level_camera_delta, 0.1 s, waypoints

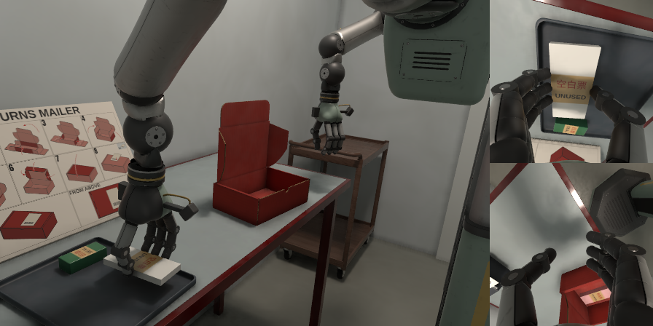R 272 267 1171, 1 100 0, 45 0 -89, 43, tips 0 -31 145, 23 29 147, 0 29 147, -23 29 147. L -159 355 585, -6 100 4, -42 1 -91, 53, tips 0 36 145, 23 -35 146, 0 -35 146, -23 -35 146. Base. Camera 407, 2 28 96, 100 -6 0

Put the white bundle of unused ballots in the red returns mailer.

R501500501500501500501t500501500i500501500m500500500r500500500 L529442521500500500486t500485497i500508499m500510498r500510498 B500500500
